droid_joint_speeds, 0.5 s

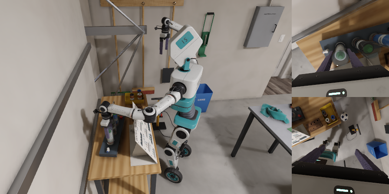R joints 161 30 -115 80 -33 115 -131, 329 -188 541, 0 0 -100, 0 -100 0, 128. L joints 78 78 -74 69 -94 92 7, 424 611 138, 0 0 -100, 29 -96 0, 59. Torso joints 392. Base. Camera -220 1298 1105, 36 -74 -57, -89 -45 1

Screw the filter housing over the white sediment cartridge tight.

[0.00, 0.00, 0.00, 0.00, 0.00, 0.00, 0.00, 0.00, 0.02, 0.00, -0.02, -0.01, 0.01, 0.00, -2.21, 0.63, 0.000, 0.000, 0.000, 0.000]
